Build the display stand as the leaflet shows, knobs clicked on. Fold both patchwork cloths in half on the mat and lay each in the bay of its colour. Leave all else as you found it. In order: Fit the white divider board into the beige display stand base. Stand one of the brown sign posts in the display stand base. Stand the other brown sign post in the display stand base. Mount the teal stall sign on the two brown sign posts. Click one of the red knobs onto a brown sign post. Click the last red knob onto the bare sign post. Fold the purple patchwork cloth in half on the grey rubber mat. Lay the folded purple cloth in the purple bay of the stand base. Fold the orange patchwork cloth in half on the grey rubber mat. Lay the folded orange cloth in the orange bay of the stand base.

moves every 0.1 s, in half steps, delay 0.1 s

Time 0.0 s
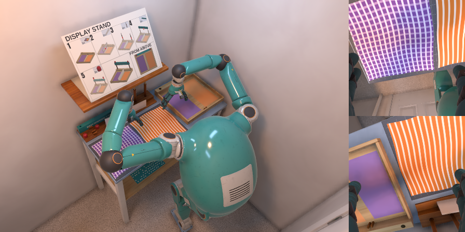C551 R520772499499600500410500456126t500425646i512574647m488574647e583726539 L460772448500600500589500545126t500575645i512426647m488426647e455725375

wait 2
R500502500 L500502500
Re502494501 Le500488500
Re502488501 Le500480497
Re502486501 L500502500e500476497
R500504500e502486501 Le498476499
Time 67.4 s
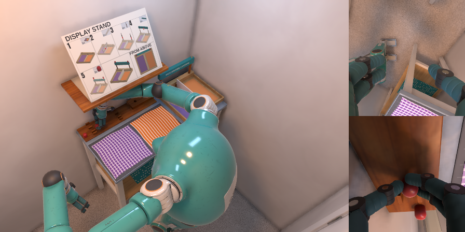C551 R409808480474596487558504418009t500487642i512506641m488520646e497752503 L416780351515599499411514543060t500539646i512462646m488462646e442710286

R518468510500506500500t500515494i500499500m500477492
R547486529497514501500e549496547
R576498544495522502500t500512495i500500501m500479492e580504562
R588498550496526505500i500501501m500481493
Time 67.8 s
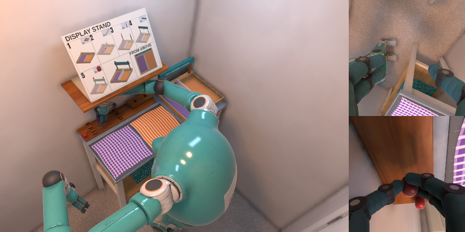C551 R413802482473596488553504415009t500487644i512506642m488520647e502750508 L416780351515599499411514543060t500539646i512462646m488462646e442710286

R591496553496528505500t500510496i500502501m500483494
R593500554495530502500t500508497i500504502m500485495
R593498554494530504500m500484495
R591498553496528505500t500506497i500505502m500483494
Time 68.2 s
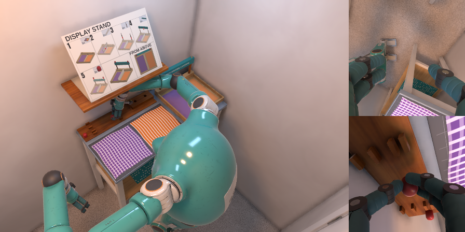C551 R433801494468594491534503406009t500487644i512506643m488520647e524750521 L416780351515599499411514543060t500539646i512462646m488462646e442710286

R591500553497528503500t500506498i500506502m500484494
R593500556497528503500t500505498
R591498553496528505500i500502500m500486495
R593498554494528504500t500507497i500498499m500487496
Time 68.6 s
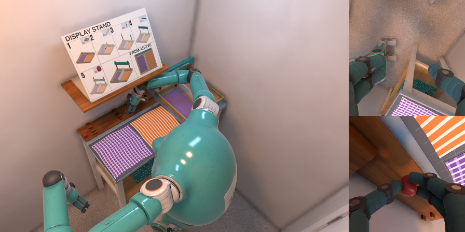C551 R454801506463593497512501401013t500485645i512511645m488519646e548744527 L416780351515599499411514543060t500539646i512462646m488462646e442710286

R591496553495528502500t500509496i500496498m500487495
R591492555495530502500t500510496i500495499m500486495
R591484555496530501500t500511496i500496499m500485495
R585474553494530498500t500512495m500484494
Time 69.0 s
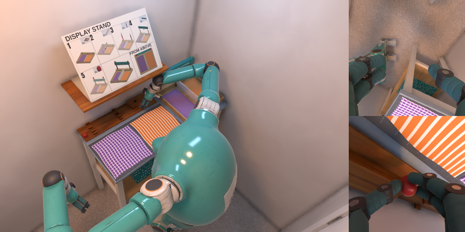C551 R474800519460591502490497401012t500485644i512509644m488518646e570729528 L416780351515599499411514543060t500539646i512462646m488462646e442710286

R580462556493534495500m500483494
R574452554492534493500
R566440553491534488500t500511496i500499500m500484494e492366451
R558430552492534487500e494400451
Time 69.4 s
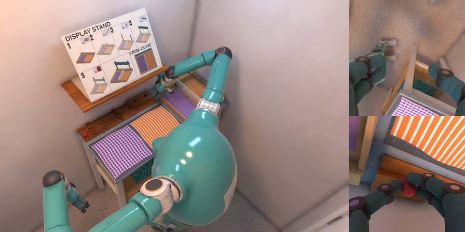C551 R492792531463593507465493406011t500485644i512508644m488518646e576698521 L417780351515599499411514543060t500539646i512462646m488462646e442710286

R550426550490532486500t500510496
R547426546490532486500
R545428548492534487500t500511496
R544436549492534487500
